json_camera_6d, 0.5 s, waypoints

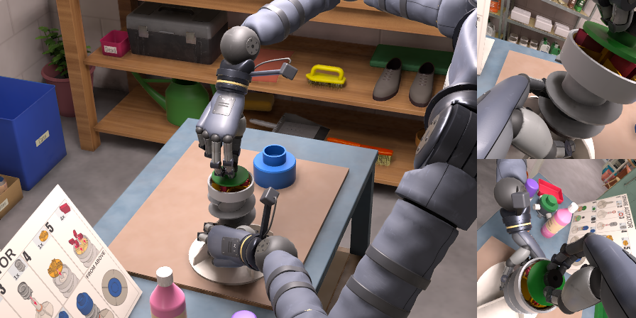R -16 12 1481, 4 83 55, -38 52 -77, 20, tips 15 29 124, 24 64 126, 6 65 125, -10 40 62, -21 40 56. L -10 143 1558, 14 -2 99, 99 5 -14, 59, tips 16 -11 124, 24 -85 125, 7 -85 125, -10 -43 56, -22 -42 51. Base. Camera 1040, -4 -84 -54
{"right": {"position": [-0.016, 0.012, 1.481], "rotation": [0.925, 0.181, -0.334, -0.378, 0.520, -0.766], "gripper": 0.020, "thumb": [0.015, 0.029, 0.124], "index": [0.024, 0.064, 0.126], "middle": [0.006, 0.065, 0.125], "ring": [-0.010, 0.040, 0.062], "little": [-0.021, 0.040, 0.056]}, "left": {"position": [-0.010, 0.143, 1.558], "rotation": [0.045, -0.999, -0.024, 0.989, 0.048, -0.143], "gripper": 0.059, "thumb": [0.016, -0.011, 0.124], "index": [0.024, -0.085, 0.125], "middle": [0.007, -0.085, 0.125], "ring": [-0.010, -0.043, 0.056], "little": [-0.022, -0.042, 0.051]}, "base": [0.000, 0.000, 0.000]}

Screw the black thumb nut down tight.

{"right": {"position": [-0.017, 0.013, 1.481], "rotation": [0.475, 0.468, -0.745, -0.879, 0.283, -0.384], "gripper": 0.006, "thumb": [0.016, 0.044, 0.120], "index": [0.022, 0.056, 0.123], "middle": [0.006, 0.059, 0.123], "ring": [-0.010, 0.041, 0.057], "little": [-0.021, 0.041, 0.052]}, "left": {"position": [-0.010, 0.144, 1.559], "rotation": [0.044, -0.999, -0.023, 0.989, 0.047, -0.144], "gripper": 0.044, "thumb": [0.016, -0.043, 0.117], "index": [0.022, -0.068, 0.123], "middle": [0.005, -0.068, 0.121], "ring": [-0.010, -0.043, 0.056], "little": [-0.022, -0.042, 0.051]}, "base": [0.000, 0.000, 0.000]}
